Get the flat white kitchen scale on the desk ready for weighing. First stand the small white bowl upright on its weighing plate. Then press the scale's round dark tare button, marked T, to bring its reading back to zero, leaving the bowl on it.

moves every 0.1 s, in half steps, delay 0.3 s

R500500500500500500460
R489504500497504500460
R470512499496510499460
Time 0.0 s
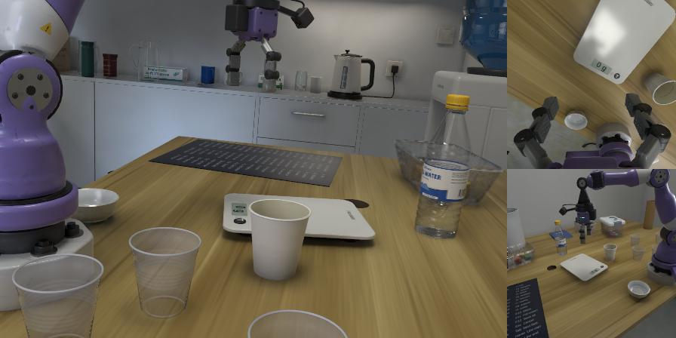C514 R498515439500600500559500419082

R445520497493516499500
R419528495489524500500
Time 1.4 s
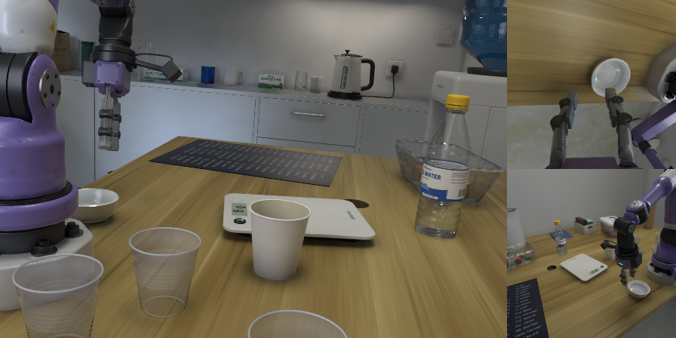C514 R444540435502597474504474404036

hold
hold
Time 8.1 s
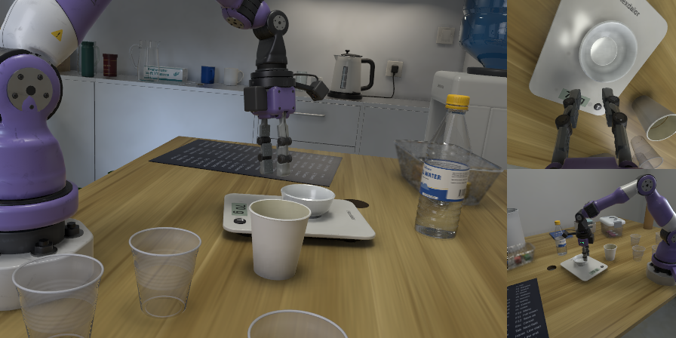C514 R508542430509599489558485420028

R490530488502500504500
R497514497
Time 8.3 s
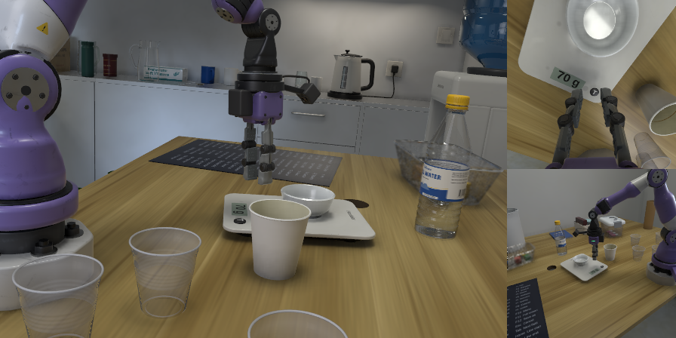C514 R502544421504600497558495419016

R500504500
hold
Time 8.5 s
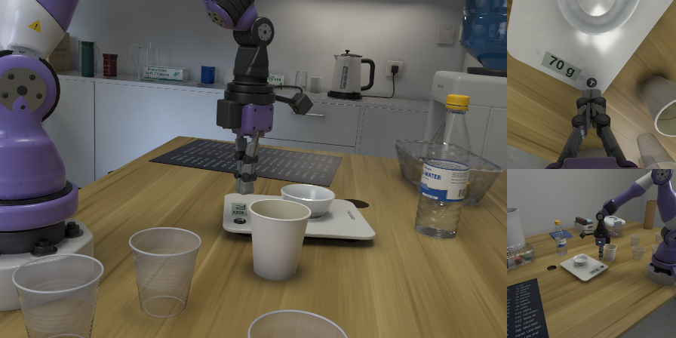C514 R498548417501600500559499419000

hold
R500512500
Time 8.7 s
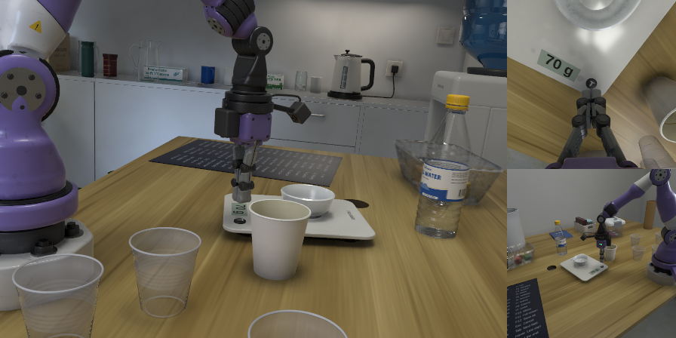C514 R498549417500600500559500419000

R499526499
R499530499
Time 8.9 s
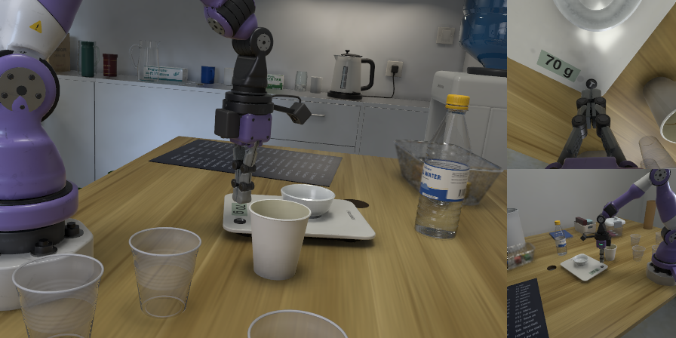C514 R498550417500600500559500419000

R499526499
R499522499
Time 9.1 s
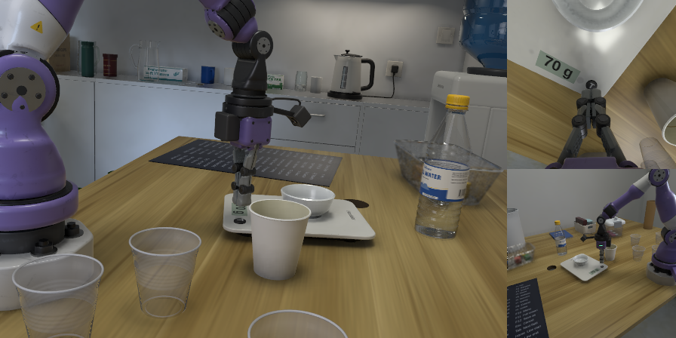C514 R498551417500600500559500419000

R500518500
hold
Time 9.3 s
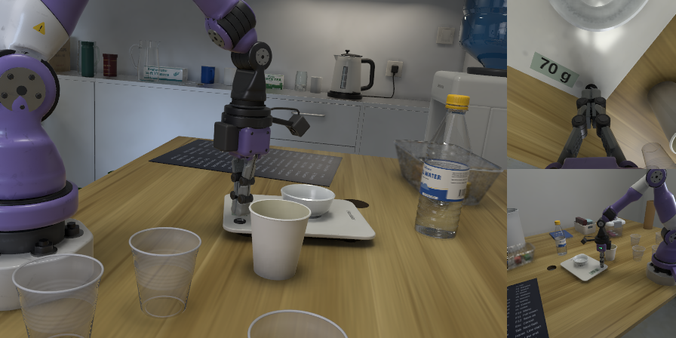C514 R498555417500600500559500419000

hold
R500488500
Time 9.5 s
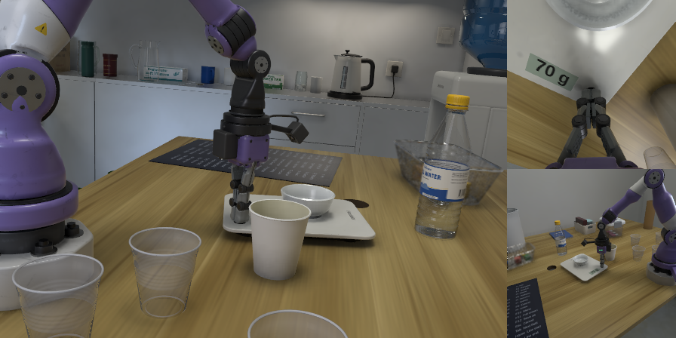C514 R498557416500600500559500419000

R500468500
R500446500
R499428499500500500540
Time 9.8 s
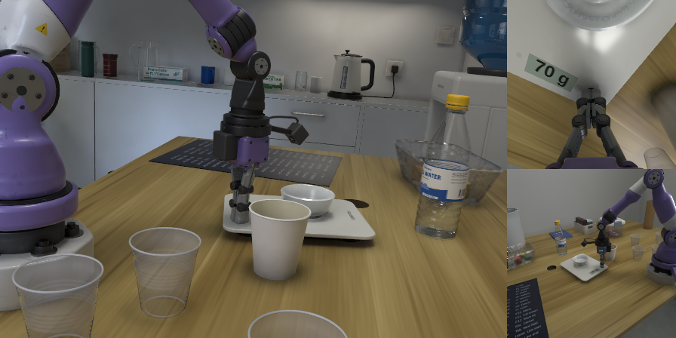C514 R498557416500600500559500419000

R493422496500500500540
R490420493500500500540
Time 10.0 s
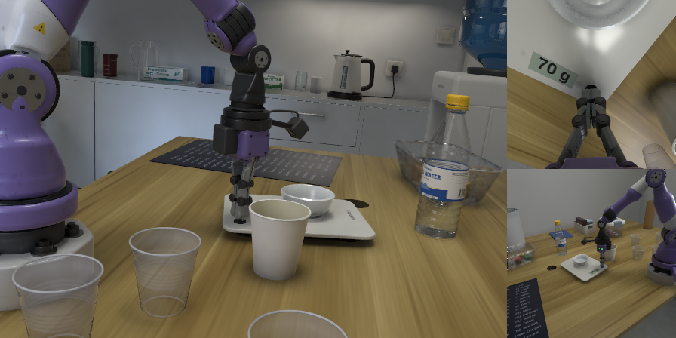C514 R498554416500600500559500419000

R488420492499500501540
R488424492499500501540
